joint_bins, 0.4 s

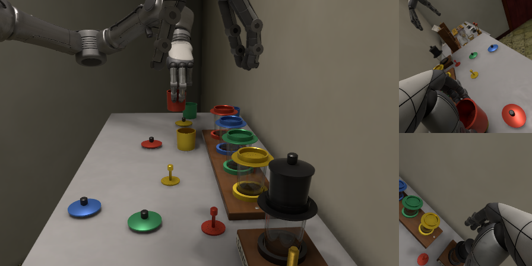R joints 82 55 -54 89 -106 76 -148, 684 -119 296, 0 0 -100, 94 34 0, 104, tips 9 -10 133, 25 112 135, 7 113 135, -11 113 131. L joints 36 62 -16 106 98 -85 -36, 595 331 148, -1 0 -100, -24 97 0, 47, tips 13 -18 134, 26 -81 135, 6 -82 135, -11 -47 60. Torso joints 678. Camera 704 -569 344, -4 95 -32, 100 5 2

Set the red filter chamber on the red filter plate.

128 128 128 128 128 128 128 255 128 128 128 128 128 128 128 128 128 128 128 128 168 109 112 66 106 127 131 80 128 128 128 128 128 128 128 128 128 128 128 128 128
